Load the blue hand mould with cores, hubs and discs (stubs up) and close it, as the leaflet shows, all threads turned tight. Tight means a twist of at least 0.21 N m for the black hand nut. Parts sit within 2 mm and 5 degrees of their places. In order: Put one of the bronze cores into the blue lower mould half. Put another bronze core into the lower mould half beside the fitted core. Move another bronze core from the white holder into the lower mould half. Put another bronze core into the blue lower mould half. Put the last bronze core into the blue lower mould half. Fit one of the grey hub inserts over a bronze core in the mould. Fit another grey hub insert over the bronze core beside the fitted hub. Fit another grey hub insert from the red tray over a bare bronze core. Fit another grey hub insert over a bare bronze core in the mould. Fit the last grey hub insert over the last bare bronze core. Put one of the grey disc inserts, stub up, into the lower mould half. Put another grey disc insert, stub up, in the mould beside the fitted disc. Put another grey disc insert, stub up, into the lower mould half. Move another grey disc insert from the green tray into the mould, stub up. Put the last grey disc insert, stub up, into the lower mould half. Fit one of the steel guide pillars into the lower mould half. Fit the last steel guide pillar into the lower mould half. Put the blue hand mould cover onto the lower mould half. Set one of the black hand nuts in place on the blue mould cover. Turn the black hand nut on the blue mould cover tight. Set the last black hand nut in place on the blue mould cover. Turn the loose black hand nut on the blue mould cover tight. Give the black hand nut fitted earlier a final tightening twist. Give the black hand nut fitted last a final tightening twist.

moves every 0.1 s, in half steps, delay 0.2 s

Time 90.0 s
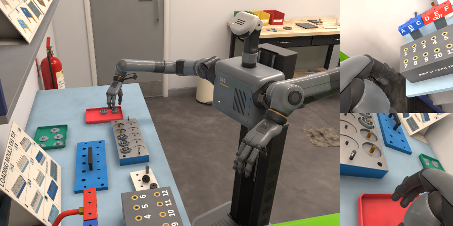C527 R429715685500600499461499408056t517510624i527582625m506583625r487541566e523662700 L569648459500600500579500562096t517513622i529394623m506393625r482393621e668599516

R498526514
R500516504
R500506500
hold
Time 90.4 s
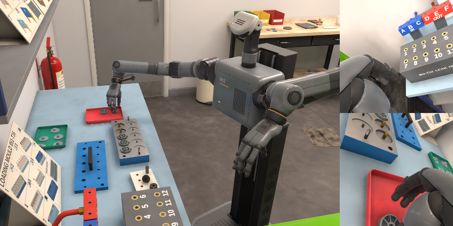C527 R427722693500600499470499405056t517510624i527582625m506583625r487541566e515663695 L569648459500600500579500562096t517513622i529394623m506393625r482393621e668599516

hold
R493504506t500503500i500497500m500497500
R487510510t500505500i500495500m500495500
R489516506t500505500m500495500
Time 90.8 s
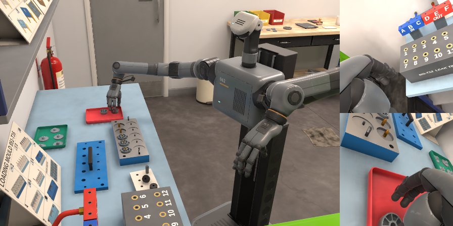C527 R427722693500600500470500405056t517510624i527582625m506583625r487541566e515663695 L569648459500600500579500562096t517513622i529394623m506393625r482393621e668599516

R494518504t500505500i500495500m500494500
R497516503t500504500i500495500m500494500
R499512502t500504500i500495500m500494500
R500506500t500504500i499495500m500494500
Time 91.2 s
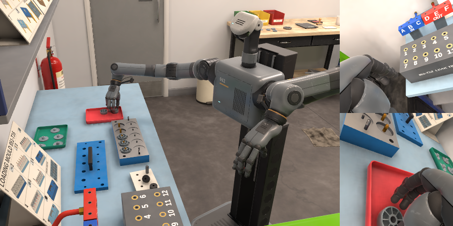C527 R425726694500600500470500405046t517515624i526577625m506578625r487541566e511664692 L569649459500600500579500562096t517513622i529394623m506393625r482393621e668599516

R500502500t500499500i499494500m500499500
Rt500501500i500499500m500499500
R500500500t500506499i500498499m500497499r500500499
R500492500t501510498m500496498r500500497
